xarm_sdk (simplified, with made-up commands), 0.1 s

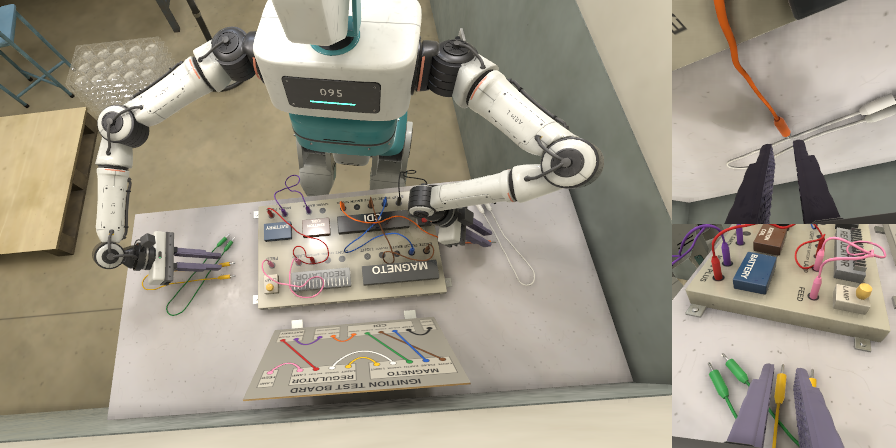R 460 -307 47, -22 69 -68, 95 30 0, 22. L 292 409 45, 1 73 -68, -100 2 0, 21. Base. Camera 666 150 1017, -34 -14 -93, -16 98 -9
right.set_servo_cartesian([460.5, -307.1, 46.9, -179.8, -46.8, 107.6])
right.set_gripper_position(146)
left.set_servo_cartesian([292.1, 409.2, 45.3, 179.9, 46.9, -91.0])
left.set_gripper_position(140)
base.move(0.0, 0.0, 0.0)

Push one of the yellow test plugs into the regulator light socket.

right.set_servo_cartesian([460.4, -307.2, 46.9, -179.8, -46.8, 107.8])
left.set_servo_cartesian([292.0, 407.9, 27.5, 179.9, 47.0, -90.7])
base.move(0.1, 0.1, 0.0)
